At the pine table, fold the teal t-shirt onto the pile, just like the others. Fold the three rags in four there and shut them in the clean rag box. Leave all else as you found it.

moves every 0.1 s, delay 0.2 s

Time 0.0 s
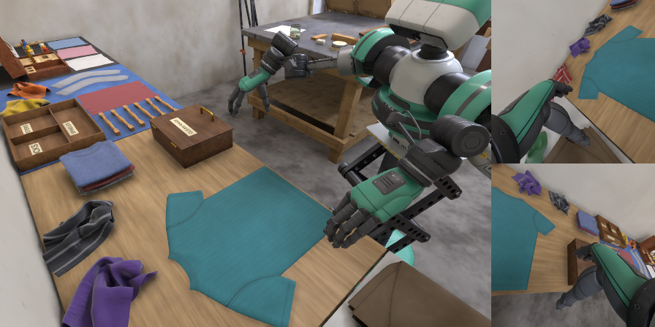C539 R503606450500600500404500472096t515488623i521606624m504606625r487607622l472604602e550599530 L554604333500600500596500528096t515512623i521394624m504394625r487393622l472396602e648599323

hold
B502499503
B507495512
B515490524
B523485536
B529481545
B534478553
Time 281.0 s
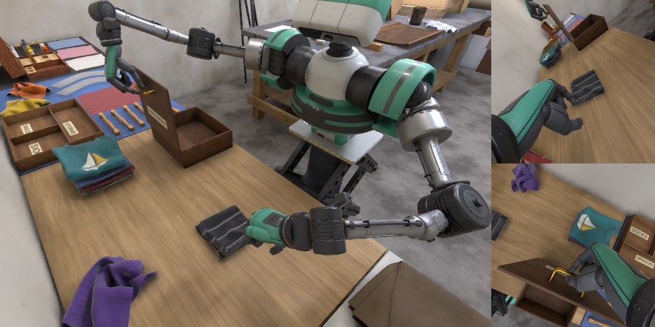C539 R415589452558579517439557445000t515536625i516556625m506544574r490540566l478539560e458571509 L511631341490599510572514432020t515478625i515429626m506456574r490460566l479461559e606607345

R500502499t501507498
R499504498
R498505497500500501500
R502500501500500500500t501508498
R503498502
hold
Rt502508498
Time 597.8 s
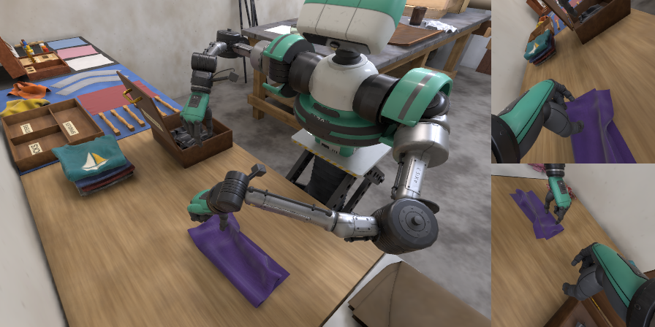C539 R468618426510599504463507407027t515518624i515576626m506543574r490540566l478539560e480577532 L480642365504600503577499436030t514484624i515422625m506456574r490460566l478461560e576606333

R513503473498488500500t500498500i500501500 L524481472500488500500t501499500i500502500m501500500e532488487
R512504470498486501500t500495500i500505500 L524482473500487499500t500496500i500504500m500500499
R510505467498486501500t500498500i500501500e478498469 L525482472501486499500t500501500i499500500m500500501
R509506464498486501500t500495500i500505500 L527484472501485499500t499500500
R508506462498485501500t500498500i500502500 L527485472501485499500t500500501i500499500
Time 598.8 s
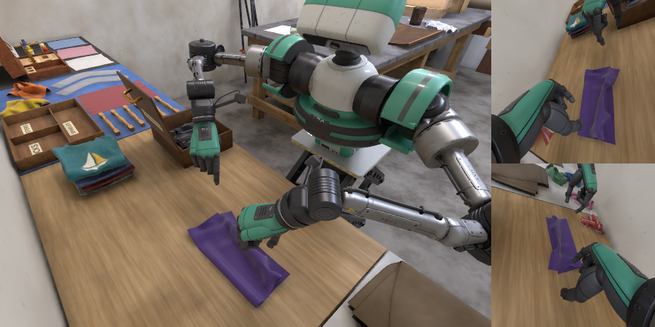C539 R480623392506600503512502401042t515507624i515586626m506543574r490540566l478539560e460579499 L508622335501600506598501479024t515480625i515426625m506456575r490460566l478461560e612596324

R509511464499484500500t500497500 L522490478500487500500t500499500i500502500
R509513465498484500500t500496500i500504500 L521490479500488501500t500495499i500505499m500500499
R509515466499484500500 L521492480500488501500t500499500i500501500
R509516466499484500500t500497500i500503500 L520491480500488501500
R509517466499484500500t500497500i500503500 L520491481500488501500t500501500i500499500
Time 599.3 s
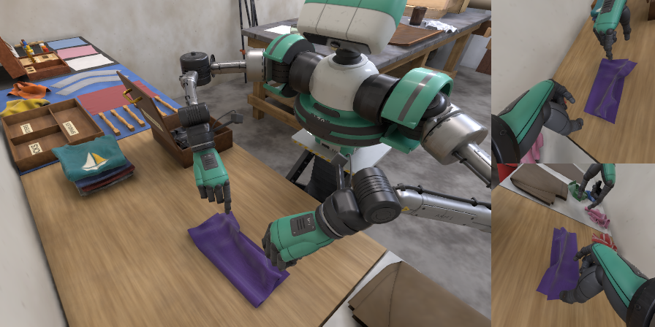C539 R486629372505600502540500408050t515502624i515591626m506543574r490540566l478539560e457583476 L521617324499600507600501504021t515478624i515428625m506457574r490460566l478461560e627589327

R509519466499484500500t500497500i500503500e510511458 L519492482500487501500m500500501
R508519468499484500500t500497500i500502500e513510458 L518493483500488501500i500501500
R507516473499487500500i500502500e513509465 L515495487499490501500
R506512480499491500500 L510496491499493501500
R503507490499495500500 L505498496500496501500
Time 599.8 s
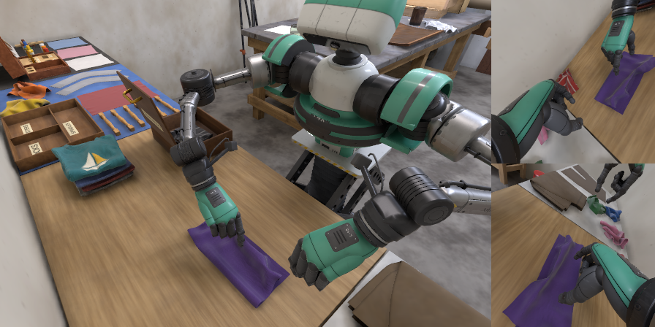C539 R491639354504600503565500424057t515497624i515596626m506543574r490540566l478539560e463589453 L531612314495600506596503527021t515478624i515428625m506457574r490460566l478461560e638583331

L502499499
hold
hold
R498507500
R497513500
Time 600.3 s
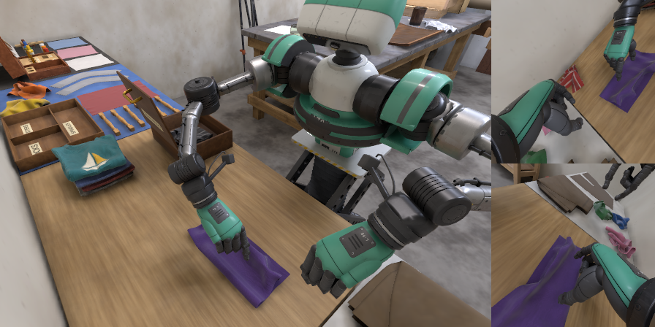C539 R493642348504600503571499430059t515496624i515598626m506543574r490540566l478539560e466592446 L534611311493600505594505533020t515478624i515428625m506457575r490460566l478461560e642581333

R496516501
R495516501
R495516501
R497515501
R498509500
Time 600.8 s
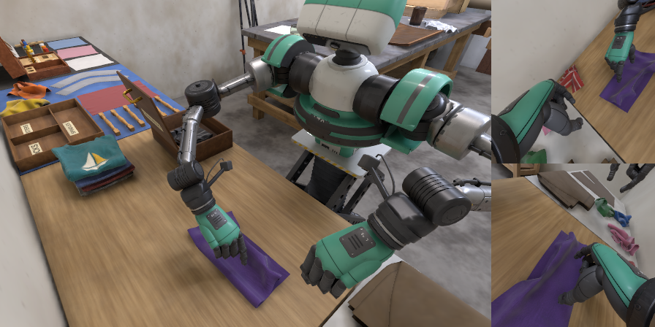C539 R491648348504600503571499430059t515496624i515598626m506543574r490540566l478539560e467595446 L534611311493600505594505533020t515478624i515428625m506457575r490460566l478461560e642581333

hold
hold
R501500501
hold
hold
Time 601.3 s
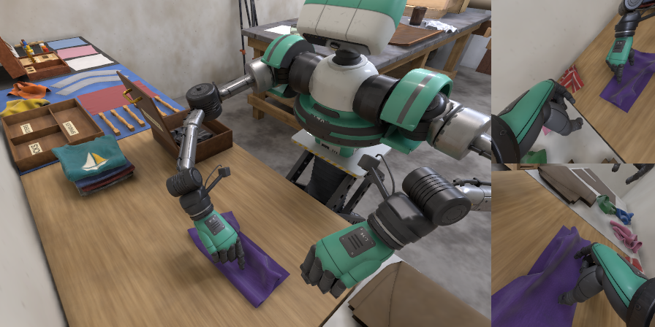C539 R490652348504600503571499430059t515496624i515598626m506543574r490540566l478539560e467597446 L534611311493600505594505533020t515478624i515428625m506457575r490460566l478461560e642581333

R500501500
R500503500
R500504500
R500504500
R501504500
